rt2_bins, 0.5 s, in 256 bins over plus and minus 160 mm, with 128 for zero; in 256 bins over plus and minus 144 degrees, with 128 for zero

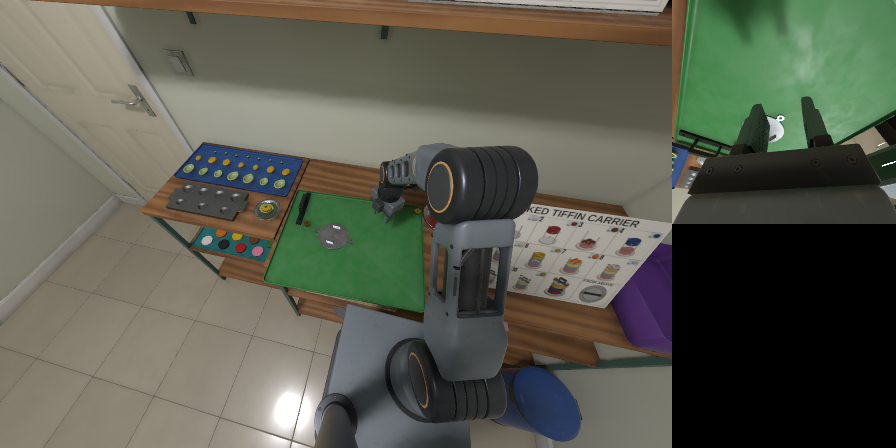R 501 144 126, 1 0 -100, -65 -76 -1, 42. Base. Head 14 55. Camera 9 184 744, 55 14 -82, 25 -97 0

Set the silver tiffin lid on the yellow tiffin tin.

0 81 223 100 128 128 150 142 128 128 128 128 128
